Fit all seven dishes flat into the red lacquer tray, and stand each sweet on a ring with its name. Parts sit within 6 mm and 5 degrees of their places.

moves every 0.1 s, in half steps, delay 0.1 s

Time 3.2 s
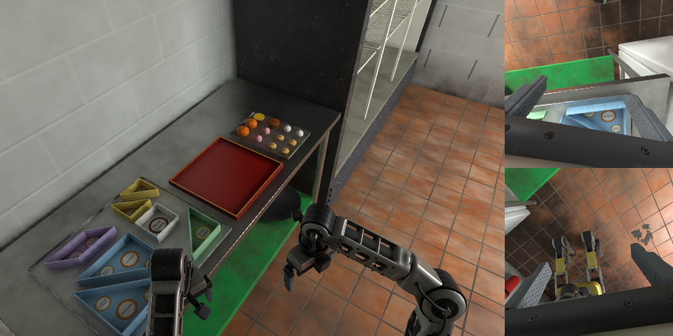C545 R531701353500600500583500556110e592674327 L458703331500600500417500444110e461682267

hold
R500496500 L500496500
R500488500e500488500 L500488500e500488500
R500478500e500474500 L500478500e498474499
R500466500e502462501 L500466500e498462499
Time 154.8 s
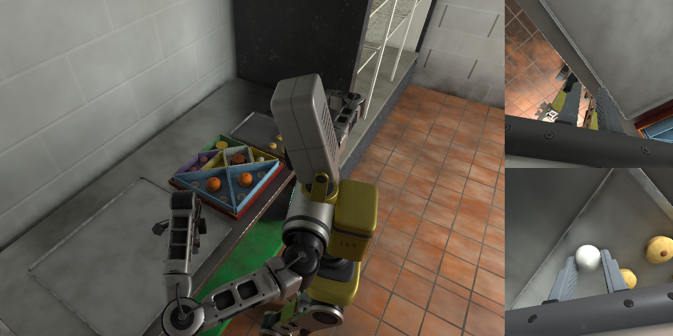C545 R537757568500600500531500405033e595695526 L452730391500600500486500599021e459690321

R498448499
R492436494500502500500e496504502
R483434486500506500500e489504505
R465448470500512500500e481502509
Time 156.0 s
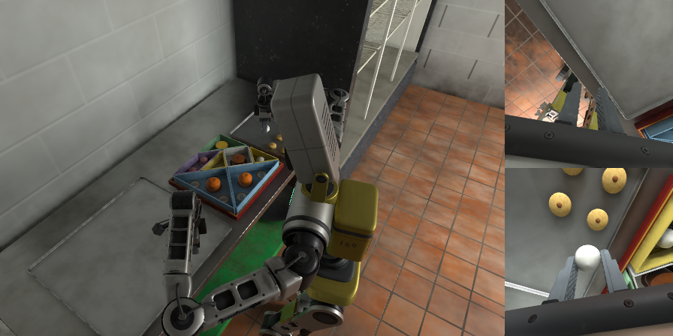C545 R508739545500600500498500400033e578695533 L452730391500600500486500599021e459690321

R417500431499528502500
R417500431500528500500e418494505
R415502432500530500500e410490502
R415502432499530502500
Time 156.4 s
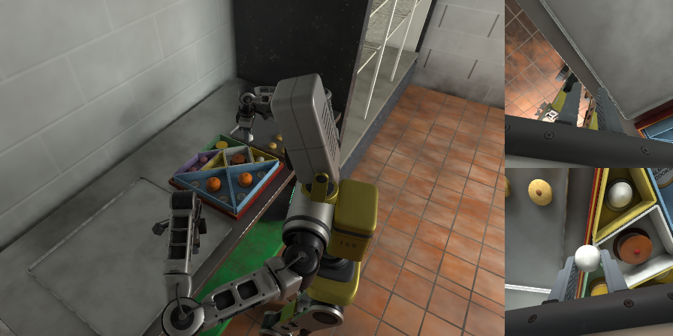C545 R490740530500600500477500403033e561694536 L452730391500600500486500599021e459690321

R417506431499528502500
R418508432500528500500
R420510436500528500500
R432510444500524500500
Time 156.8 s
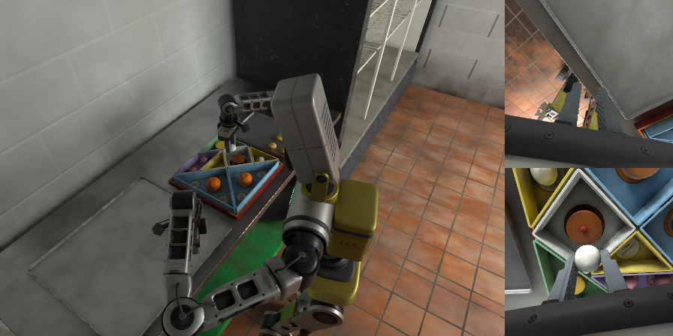C545 R472741515500600500457500410033e541693534 L452730391500600500486500599021e459690321

R445508456500518500500
R465506473500512503500
R485502487500506503500
R496500495
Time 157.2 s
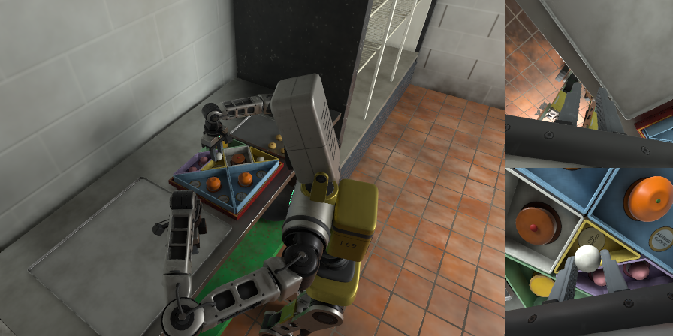C545 R460742506500600500444500417033e528693530 L452730391500600500486500599021e459690321

hold
hold
hold
R499512502
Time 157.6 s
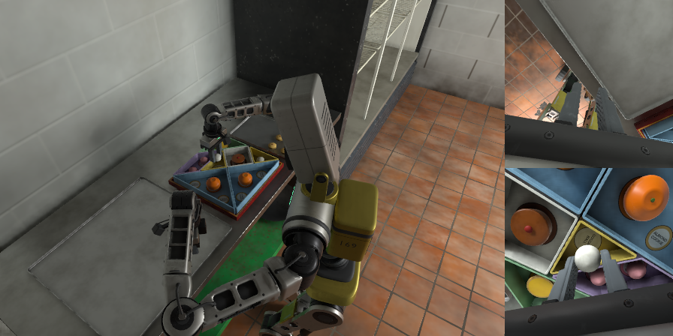C545 R459742505500600500444500417033e527693529 L452730391500600500486500599021e459690321

R499524502
R499532502
R500532500
R500532500
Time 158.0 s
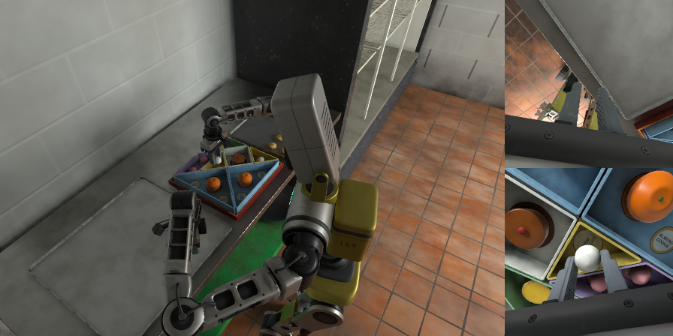C545 R459748505500600500444500417033e527696530 L452730391500600500486500599021e459690321

R500530500
R502526501
R500522500
R500516500
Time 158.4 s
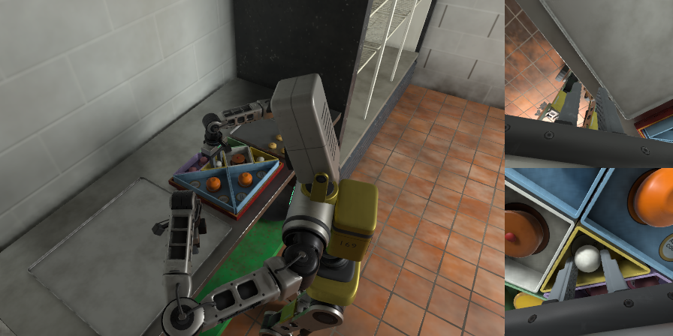C545 R459753505500600500444500417033e527697530 L452730391500600500486500599021e459690321

R500512500e500498500
Re500496500
hold
hold
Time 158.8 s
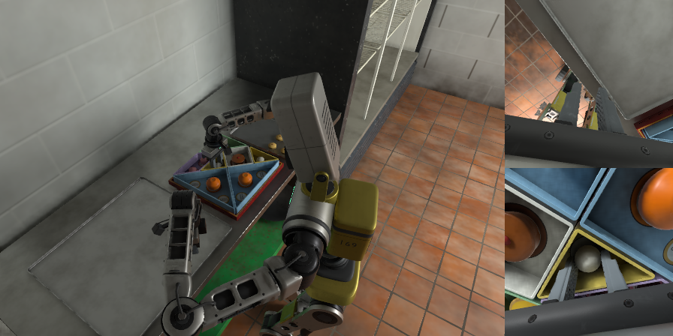C545 R459756505500600500444500417033e527698529 L452730391500600500486500599021e459689321

hold
R500500500500500500506
hold
hold
hold
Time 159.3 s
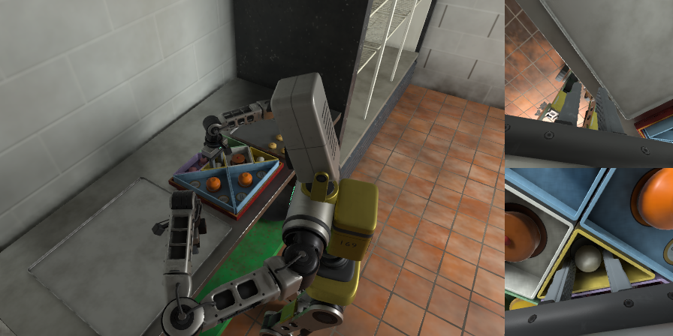C545 R459756505500600500444500417039e527698529 L452730391500600500486500599021e459689321

R500498500
R500494500
R500486500
R500468500
R500450500
R506440502
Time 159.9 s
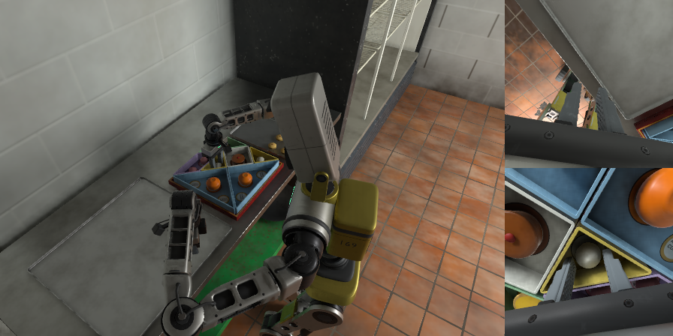C545 R459751505500600500444500417039e527696530 L452730391500600500486500599021e459689321

R514442505500496500509
R535460513500488500500
R559478520498482499500
R582492529498476499500
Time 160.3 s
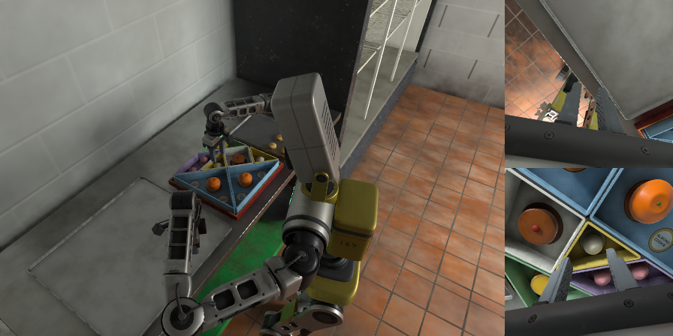C545 R464741507499600500449500414048e534693532 L452730391500600500486500599021e459689321

R596498534500470500500
R602502536501468498500
R604500537501468498500
R604504537500468500500
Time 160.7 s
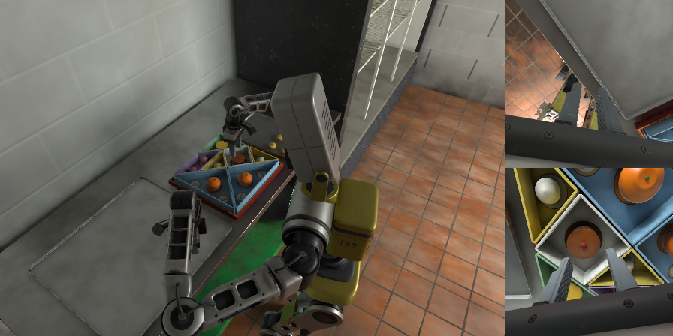C545 R482740513500600500465500406048e550693536 L452730391500600500486500599021e459689321

R605508538498468499500
R605518538500468497500
R604526537501468498500e616506472
R605530535500468500500e611508461
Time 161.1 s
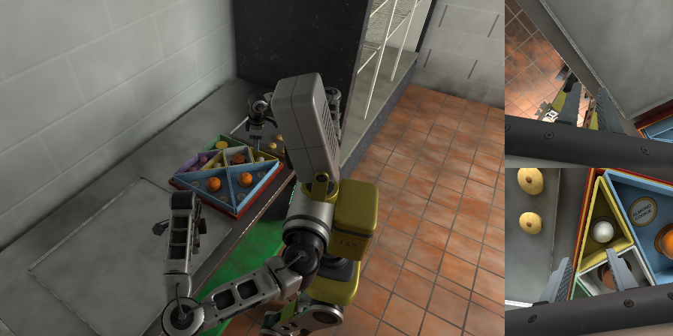C545 R504742521500600500489500401048e575694534 L452730391500600500486500599021e459690321

R600532535498468499500e604506454
R590532532500472500500e587502454
R575530526501476498500e570500457
R549524518501484498500e544500472
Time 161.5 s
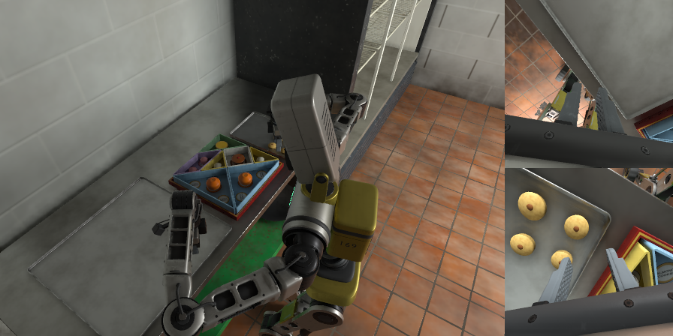C545 R526749529500600500511500401048e598695524 L452730391500600500486500599021e459690321

R526520509500492500500e520500485
R509514504500496500500
R503508502
hold
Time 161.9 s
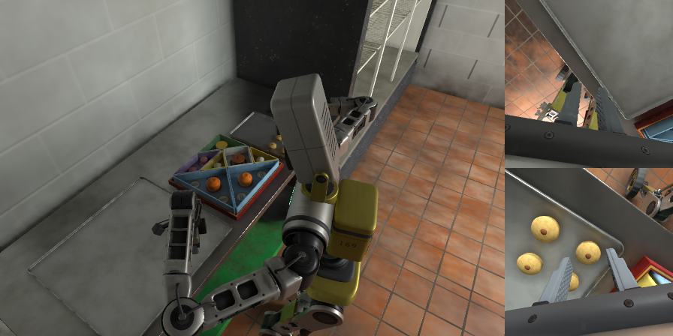C545 R533753531500600500519500402048e604695520 L452730391500600500486500599021e459690321

hold
hold
R497508500
R497516500
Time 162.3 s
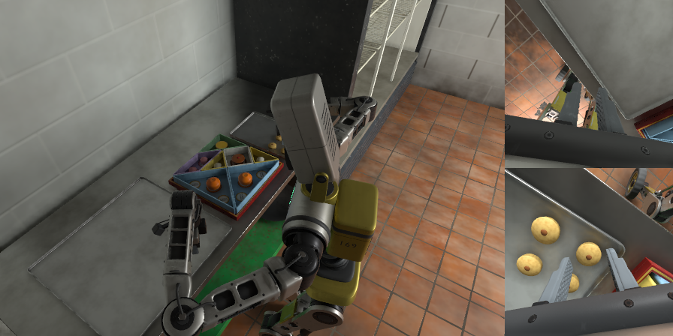C545 R533753531500600500519500402048e604695520 L452730391500600500486500599021e459690321

R499520502
R502518501500500500497
R500516500500500500496
R500510500
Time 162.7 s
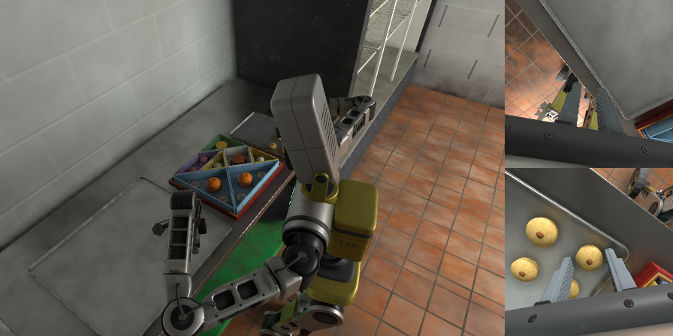C545 R532758532500600500519500402044e603695520 L452730391500600500486500599021e459690321

R500506500500500500497
R500502500
R500500500500500500497
hold
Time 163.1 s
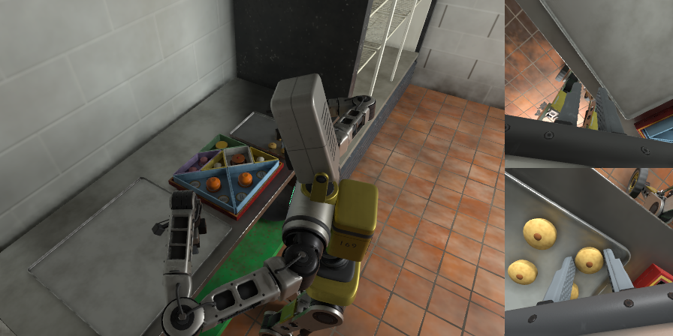C545 R532759532500600500519500402038e603694520 L452730391500600500486500599021e459690321

R500500500500500500497
hold
R500498500
R500494500
R500486500
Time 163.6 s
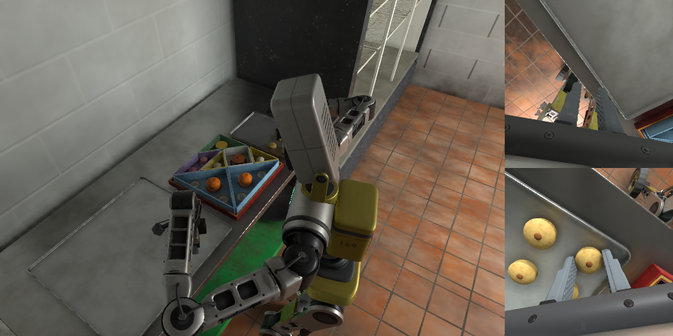C545 R532758532500600500519500402036e603694520 L452730391500600500486500599021e459690321

R500466500
R498446499
R492436494e494506505
R479436488500498500500e480512515
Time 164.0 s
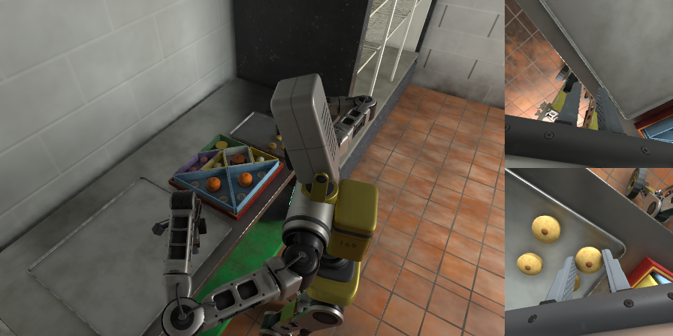C545 R532750531500600500519500402036e603695520 L452730391500600500486500599021e459690321

R459450475500496500500
R439470462500494500500
R421486449500494500500
R414496439498492499500
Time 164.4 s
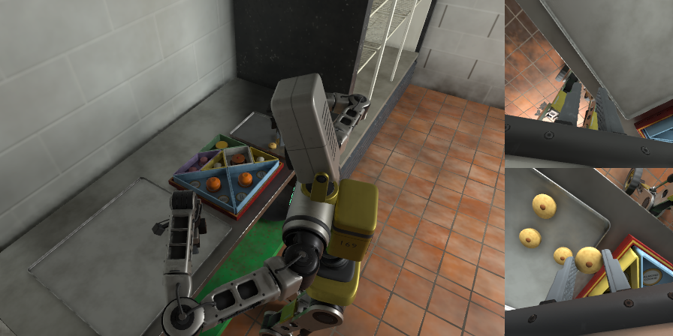C545 R524741526500600500522500402036e596695525 L452730391500600500486500599021e459690321

R413500433500492500500
R415502430500492500500
R419500428500490500500
R421500424499490502500
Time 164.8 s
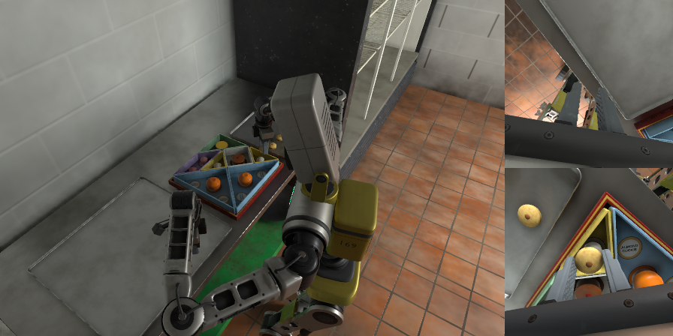C545 R506740513500600500527500404036e574694534 L452730391500600500486500599021e459690321

R424500421499492502500
R426500418499492502500e384492494
R430500416500492500500e387488486
R434500414500492500500
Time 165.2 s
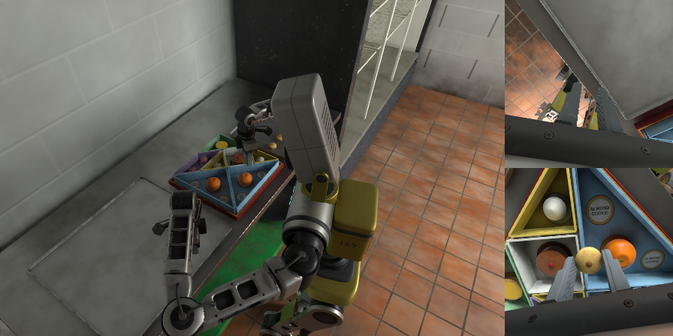C545 R488740494500600500535500406036e543693535 L452730391500600500486500599021e459690321

R438500412499492502500
R440498408499490502500
R448500411499492502500
R453502418500492500500
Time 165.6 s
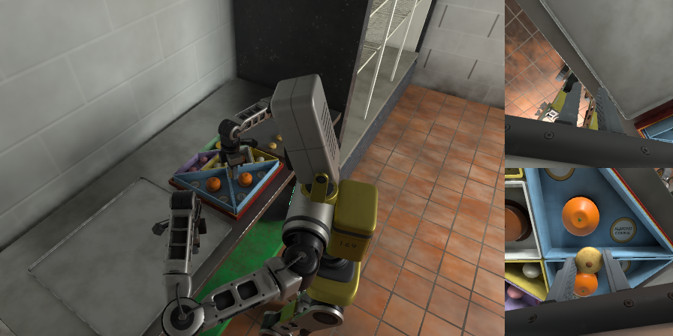C545 R475740474500600500541500409036e521692526 L452730391500600500486500599021e459690321

R466510437
R479520458499496502500
R491528479499498502500
R496532492
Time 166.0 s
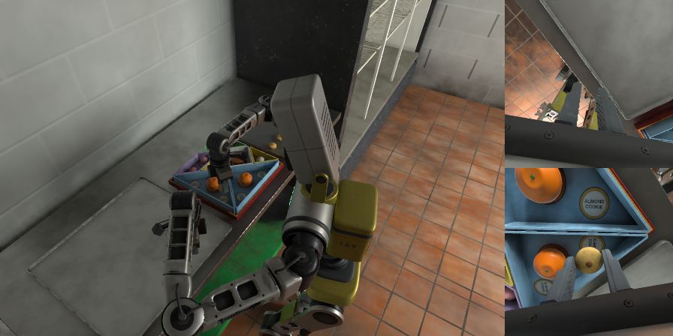C545 R468743463500600500544500410036e512693520 L452730391500600500486500599021e459690321

R498536499
R500538500
R502534501
R502530501
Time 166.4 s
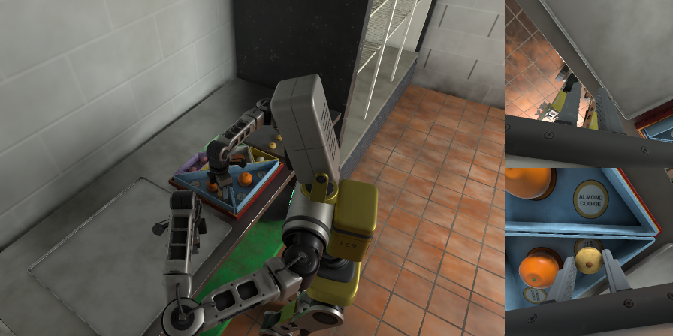C545 R468750462500600500544500410036e511697520 L452730391500600500486500599021e459690321

R500526500
R500520500
R500512500
R500506500
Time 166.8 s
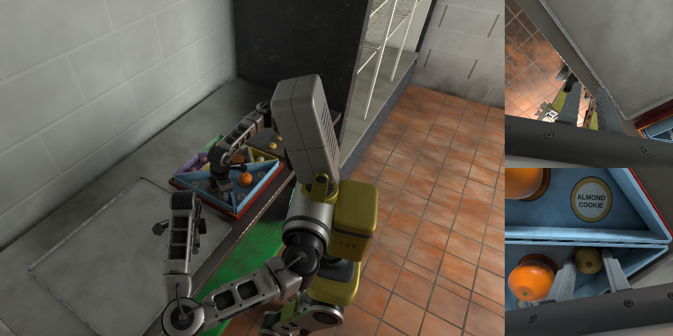C545 R468756462500600500544500410036e511700520 L452730391500600500486500599021e459690321

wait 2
R500500500
hold
R500500500500500500504
hold
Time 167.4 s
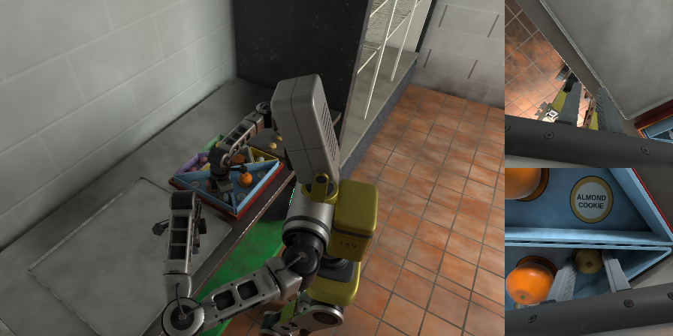C545 R468757462500600500544500410036e511700520 L452730391500600500486500599021e459690321

hold
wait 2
R500496500
R500488500
R500468500
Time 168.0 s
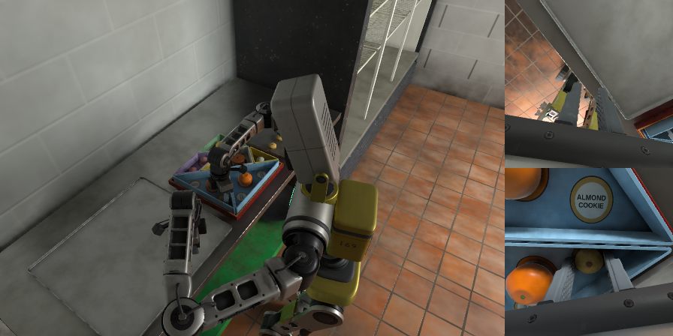C545 R468756462500600500544500410040e511700520 L452730391500600500486500599021e459690321

R500450500
R500440503
R504440508500502500507e507464505
R514454522500504500500
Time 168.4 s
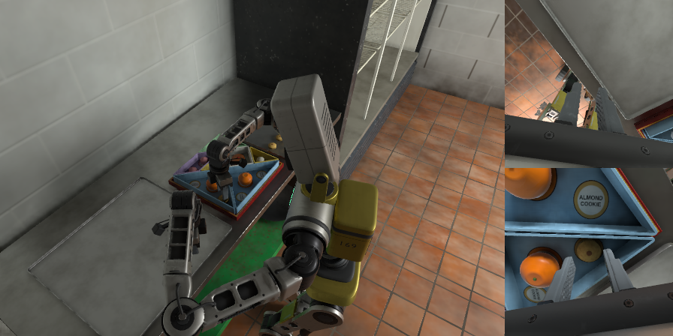C545 R468747462500600500544500410040e511696520 L452730391500600500486500599021e459690321

R525472540500508500500
R540488561500512500500
R550496575500516500500
R558500583501516498500
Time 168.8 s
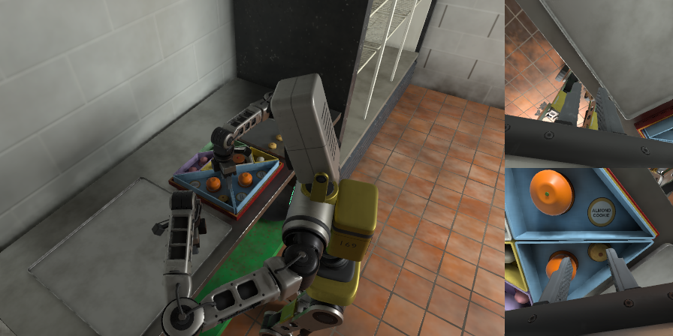C545 R473740470499600500539500408047e519692525 L452730391500600500486500599021e459690321

R562500586501516498500
R562500586500518500500
R565500585500518500500
R567500582501518498500
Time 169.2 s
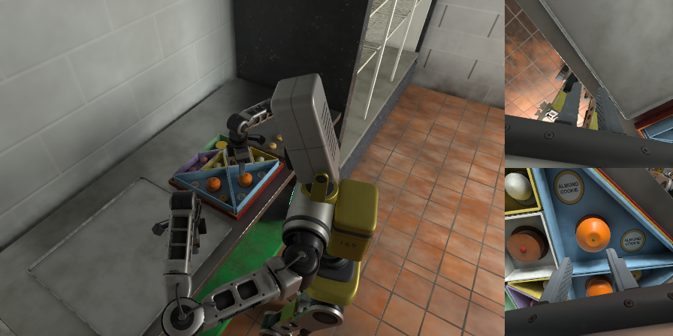C545 R486740488499600500527500404047e541693534 L452730391500600500486500599021e459690321

R568500580501518498500
R568500580500518500500
R571502580500518500500
R572506578501518498500
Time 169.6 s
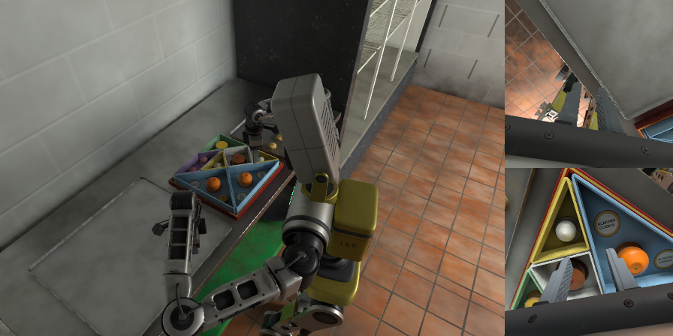C545 R502740508499600500512500401047e572694535 L452730391500600500486500599021e459690321

R572512578501518498500
R573520577500518500500e592504467
R577526575500518500500e588504462
R578530573501518498500e578504462
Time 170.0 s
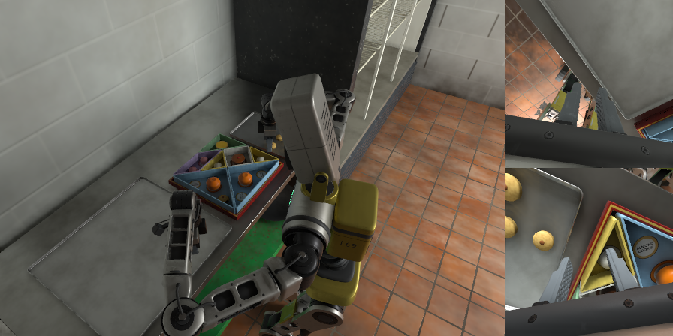C545 R516742522500600500500500400047e588694530 L452730391500600500486500599021e459690321

R577532572501518498500e569500458
R576532569500518500500e557500462
R572528561500516500500e550500464
R558522549500512500500
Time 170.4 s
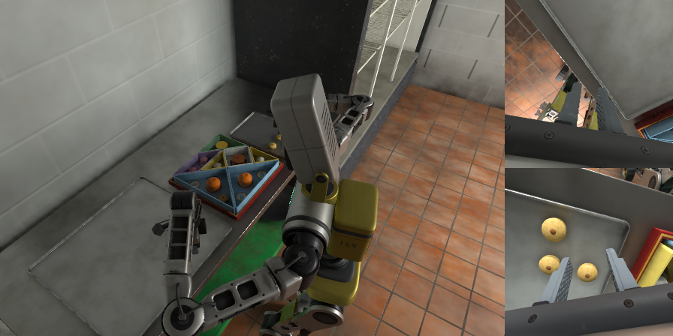C545 R532749538500600500487500401047e603695521 L452730391500600500486500599021e459690321

R543518533501508498500
R522512518501506498500
R509506509
hold
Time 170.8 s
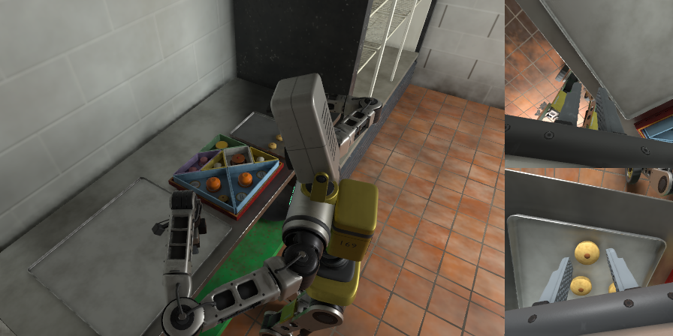C545 R542753545500600500480500402047e608695516 L452730391500600500486500599021e459690321

hold
hold
R498508499
R498516499
R500520500
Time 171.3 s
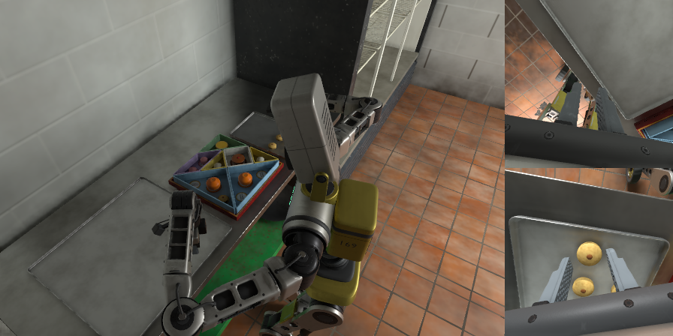C545 R542754546500600500480500402047e608694517 L452730391500600500486500599021e459690321

R500518500500500500497
R500514500
R500510500500500500497
R500506500
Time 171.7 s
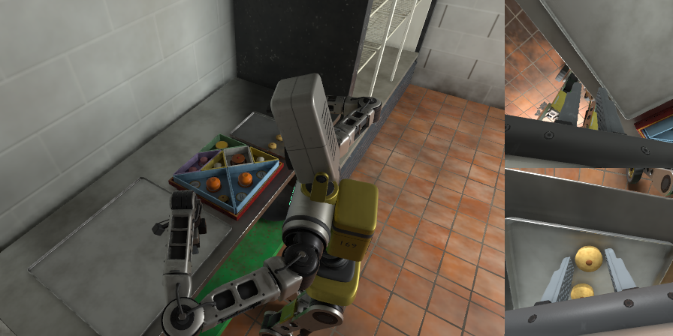C545 R542758546501600500480500402044e607694517 L452730391500600500486500599021e459690321

R498502499502500501497
hold
R500500500500500500497
hold
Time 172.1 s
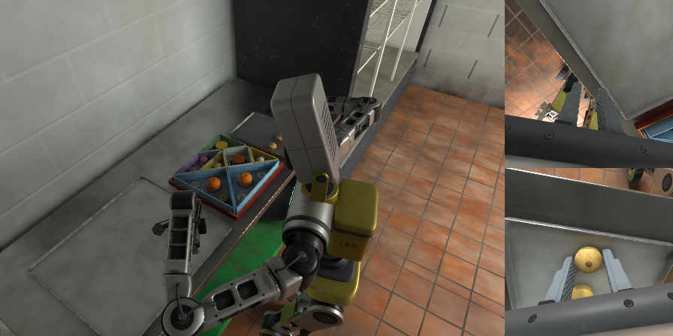C545 R542758545500600501480501402038e608694517 L452730391500600500486500599021e459690321

hold
R500494500
R500486500
R500466500e504506498
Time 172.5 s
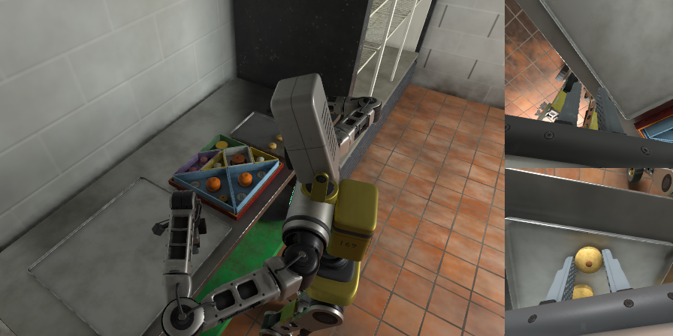C545 R542758545500600500480500402037e607694517 L452730391500600500486500599021e459690321

R498446499e504508498
R494434491500504500500
R487434481500508500500
R472450460500514500500
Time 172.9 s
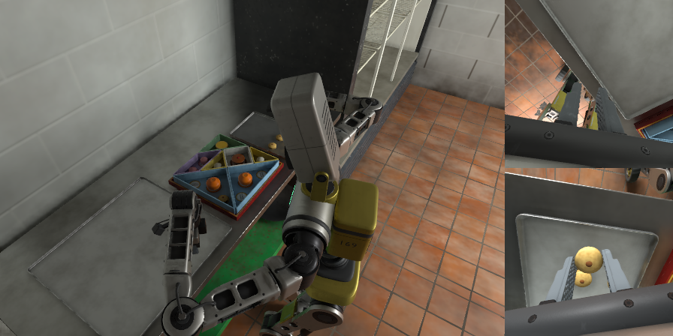C545 R541744543500600501477500403037e608695517 L452730391500600500486500599021e459690321

R457470440498522499500
R446488425498528499500e469502527
R438498414500532500500e457504533
R436500410500534500500
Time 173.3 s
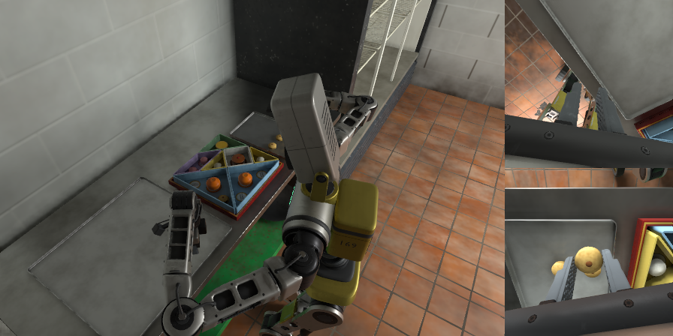C545 R532740531500600500462500408037e603694520 L452730391500600500486500599021e459690321

R436500410499534502500
R436500410499534502500
R436500410499534502500
R438500414498532499500
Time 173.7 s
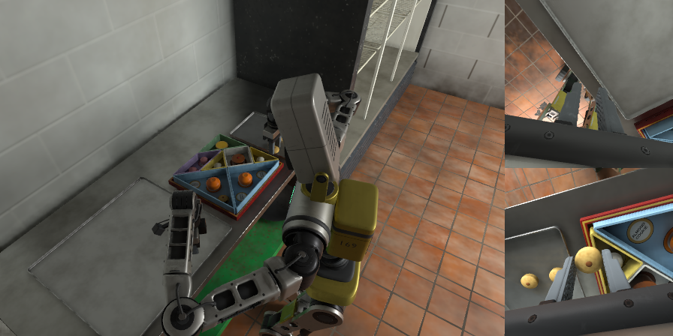C545 R516740509500600501438500422037e584694531 L452730391500600500486500599021e459690321

R444502421498530499500
R457510440499524502500
R472518460499516502500
R487528481
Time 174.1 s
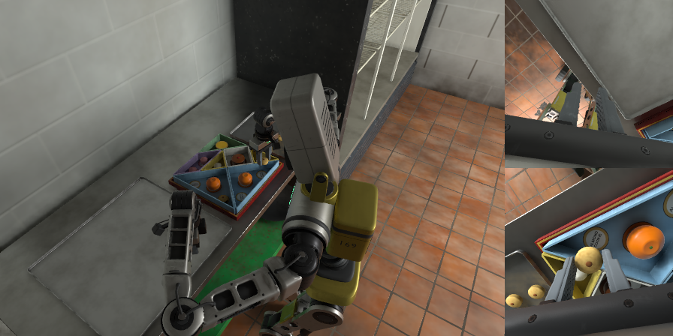C545 R507742496500600500425500433037e567695535 L452730391500600500486500599021e459690321

R494534491500504500500
R498536499
R500536500
R502534501
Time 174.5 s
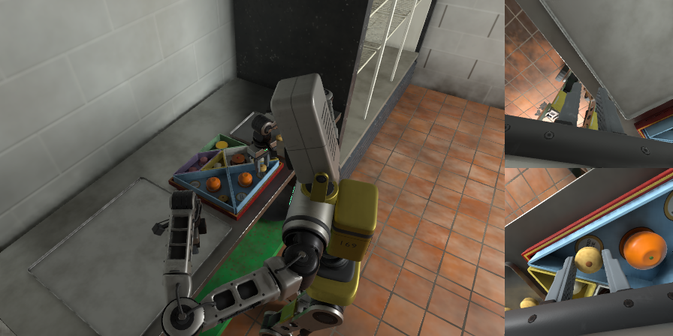C545 R506750495500600500424500435037e565696536 L452730391500600500486500599021e459690321

R500532500
R500526500
R500520500
R500512500
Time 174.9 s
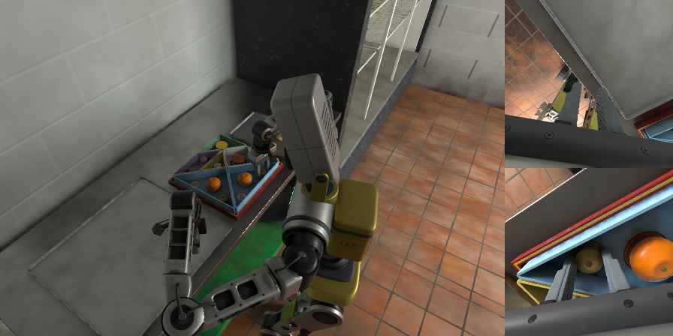C545 R506756495500600500424500435037e565697535 L452730391500600500486500599021e459690321

R500506500
R500502500
hold
hold
R500500500500500500504
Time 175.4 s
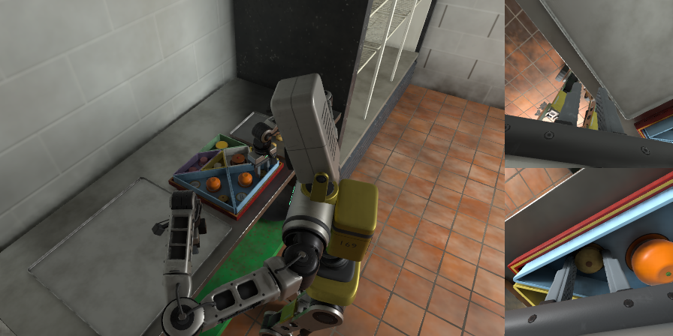C545 R506756495500600500424500435037e565697535 L452730391500600500486500599021e459690321

hold
hold
hold
R500496500
R500492500
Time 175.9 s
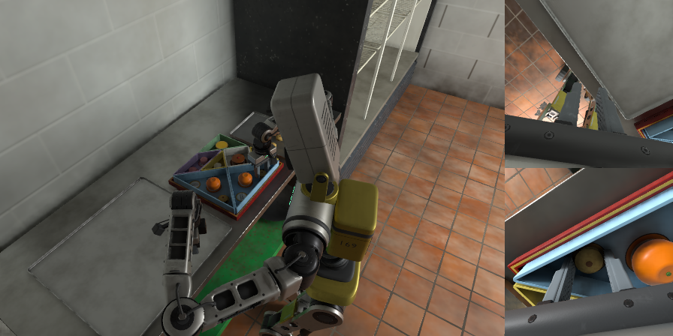C545 R506756495500600500424500435041e565697535 L452730391500600500486500599021e459690321

R500478500
R500460500
R500444503
R501438506500502500500
